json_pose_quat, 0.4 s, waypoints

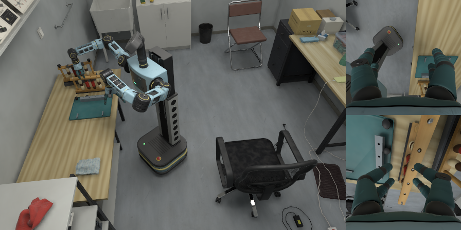R 341 -596 987, -1 1 -100, -40 -91 -1, 42, tips 19 -29 131, 19 29 131, -19 29 131, -19 -29 131. L 349 36 1126, 0 0 -100, 81 -59 0, 112, tips 19 66 131, 19 -66 131, -19 -66 131, -19 66 131. Base. Camera 784 1250 2262, -41 -54 -74, -76 65 -5
{"right": {"position": [0.341, -0.596, 0.987], "rotation": [0.004, -0.978, 0.206, 0.004], "gripper": 0.042, "thumb": [0.019, -0.029, 0.131], "index": [0.019, 0.029, 0.131], "middle": [-0.019, 0.029, 0.131], "ring": [-0.019, -0.029, 0.131]}, "left": {"position": [0.349, 0.036, 1.126], "rotation": [0.001, 0.891, 0.454, 0.000], "gripper": 0.112, "thumb": [0.019, 0.066, 0.131], "index": [0.019, -0.066, 0.131], "middle": [-0.019, -0.066, 0.131], "ring": [-0.019, 0.066, 0.131]}, "base": [0.000, 0.000, 0.000]}

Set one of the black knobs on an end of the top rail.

{"right": {"position": [0.432, -0.588, 0.948], "rotation": [0.001, -0.998, -0.055, 0.000], "thumb": [0.019, -0.030, 0.131]}, "left": {"position": [0.349, 0.037, 1.126]}}
